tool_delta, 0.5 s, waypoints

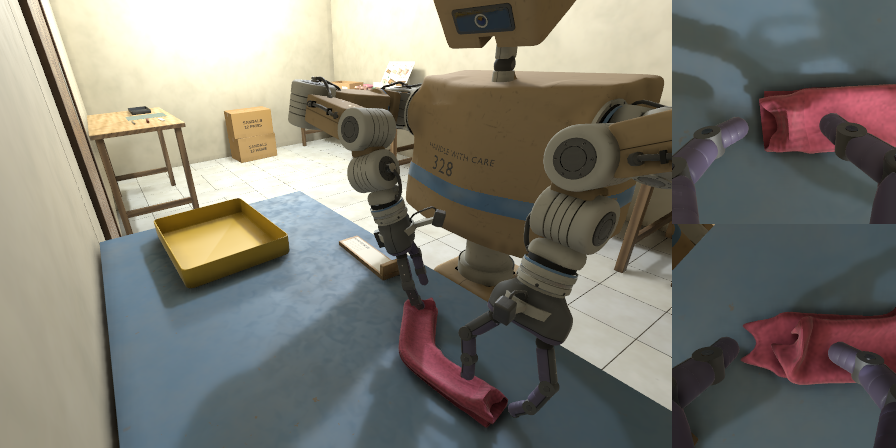R 135 409 557, 35 92 -15, -30 -5 -95, 63, tips 0 -40 146, 0 40 146. L 182 407 340, -33 93 -17, -63 -8 78, 51, tips 0 34 146, 0 -34 147. Base. Camera 450, -2 43 90, 100 5 0

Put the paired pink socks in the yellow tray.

R508491482504501482501t500500500i500501500 L509501483493481516499t500500500i500500500 B500500500
